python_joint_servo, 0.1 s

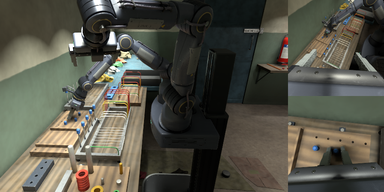R joints -27 64 -16 76 -23 18 25, 654 -6 897, 49 11 -87, 22 -98 0, 27. L joints 26 -1 -10 76 33 104 -99, 364 350 1308, 28 -71 -64, -93 -37 0, 110. Torso joints 568. Base. Camera 180 951 1445, 4 -92 -39, -100 -4 0
right.servo_j([-0.464, 1.123, -0.277, 1.325, -0.395, 0.323, 0.435])
right.gripper.move(0.027)
left.servo_j([0.451, -0.022, -0.172, 1.332, 0.575, 1.824, -1.722])
left.gripper.move(0.110)
torso.move(0.568)
base.move(0.000, 0.000, 0.000)

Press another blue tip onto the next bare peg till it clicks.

right.servo_j([-0.465, 1.122, -0.279, 1.328, -0.395, 0.317, 0.437])
right.gripper.move(0.000)
